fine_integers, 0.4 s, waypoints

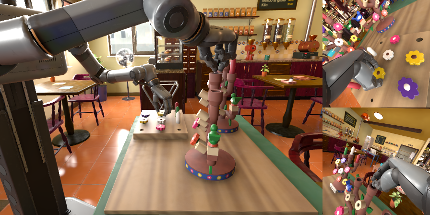R 752 96 324, 6 55 -83, 62 63 46, 0, tips 16 41 123, 24 51 125, 6 50 125, -13 41 61. L 469 354 66, 1 1 -100, -97 25 -1, 30, tips 16 -22 123, 26 -71 124, 6 -65 124, -13 -40 62. Base. Camera 824 -410 369, -41 86 -31, 91 42 -2
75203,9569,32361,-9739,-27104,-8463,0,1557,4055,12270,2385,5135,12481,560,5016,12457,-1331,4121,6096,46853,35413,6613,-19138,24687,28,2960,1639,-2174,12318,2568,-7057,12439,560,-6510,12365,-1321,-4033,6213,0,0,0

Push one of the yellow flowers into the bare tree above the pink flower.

75189,9555,32369,-9739,-27103,-8467,0,1555,4196,12210,2385,4941,12437,560,4903,12397,-1350,4146,6046,47335,35040,11025,-18364,24444,-115,1445,1896,-4745,11616,2468,-5607,12090,560,-5362,11965,-1321,-4032,5916,9,0,-2
